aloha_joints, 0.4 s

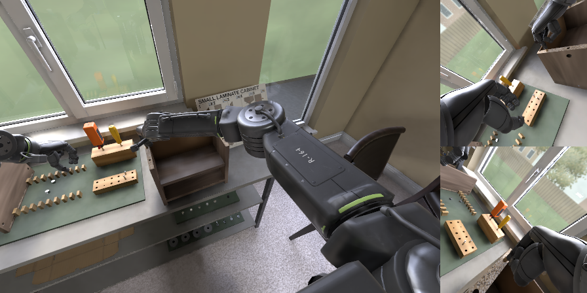R joints 86 8 -106 60 53 -36 57, 692 34 1003, 20 8 -98, 92 34 22, 0, tips 18 37 68, 14 40 105, 5 37 62, -9 34 56, -19 32 50. L joints 58 42 -45 79 62 -69 -1, 638 257 1042, 0 0 -100, -91 42 0, 18, tips 13 -24 104, 20 -55 105, 5 -55 105, -8 -34 55, -18 -33 50. Torso joints 801. Base. Head -22 44. Camera 124 -30 1475, 67 -27 -69, -37 -93 0
[1.017, 0.731, -0.784, 1.382, 1.089, -1.201, -0.014, 0.23, 0.013, -0.024, 0.104, 0.020, -0.055, 0.105, 0.005, -0.055, 0.105, -0.008, -0.034, 0.055, -0.018, -0.033, 0.050, 1.500, 0.146, -1.844, 1.050, 0.924, -0.635, 1.000, 0.00, 0.018, 0.037, 0.068, 0.014, 0.040, 0.105, 0.005, 0.037, 0.062, -0.009, 0.034, 0.056, -0.019, 0.032, 0.050, 0.801, 0.000, 0.000, 0.000, -0.384, 0.767]

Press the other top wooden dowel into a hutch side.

[1.026, 0.720, -0.786, 1.357, 1.091, -1.202, -0.025, 0.23, 0.013, -0.024, 0.104, 0.020, -0.055, 0.105, 0.005, -0.054, 0.105, -0.008, -0.034, 0.055, -0.018, -0.033, 0.049, 1.459, 0.118, -1.854, 0.987, 0.932, -0.607, 0.975, 0.00, 0.018, 0.037, 0.068, 0.014, 0.041, 0.105, 0.005, 0.037, 0.062, -0.009, 0.034, 0.056, -0.018, 0.032, 0.050, 0.799, 0.000, 0.000, 0.000, -0.383, 0.767]
